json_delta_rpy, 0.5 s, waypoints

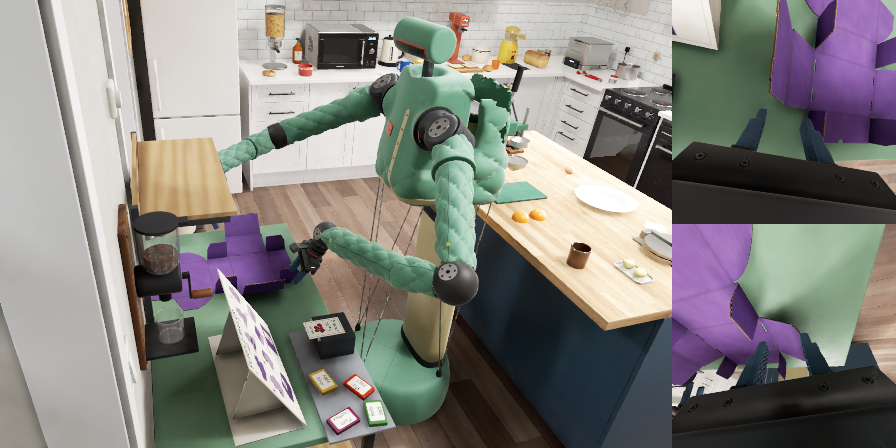R 789 -189 112, -41 20 -89, -7 -98 -19, 44. L 574 210 112, 44 -24 -87, -10 -97 23, 47. Base. Camera 968 1634 1194, -30 -81 -51, -95 31 6

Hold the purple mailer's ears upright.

{"right": {"position": {"x": 13.2, "y": 74.6, "z": -8.7}, "rotation": {"roll": -9.6, "pitch": 13.8, "yaw": 4.4}, "grip": 0.38}, "left": {"position": {"x": -8.3, "y": -46.9, "z": -12.3}, "rotation": {"roll": 4.3, "pitch": -24.9, "yaw": 4.7}, "grip": 0.39}, "base": {"forward": 0.0, "left": 0.0, "turn_left": 0.1}}
